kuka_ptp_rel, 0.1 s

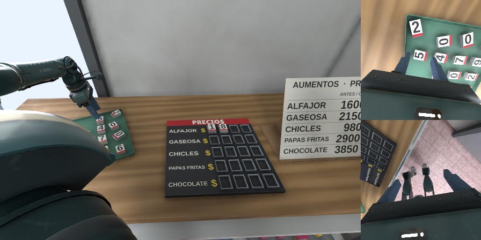R joints 112 38 -91 109 -69 96 -108, 396 -129 273, 0 0 -100, 0 -100 0, 110. L joints 67 93 -87 59 -66 69 -71, 316 702 61, 18 -11 -98, -53 -85 -1, 52. Torso joints 421. Base. Head 40 40. Camera 94 55 508, 59 49 -64, 64 -77 0

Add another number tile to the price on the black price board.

L: PTP_REL {A1 -0.56, A2 -0.35, A3 -0.54, A4 -0.39, A5 0.75, A6 -0.83, A7 -0.45}
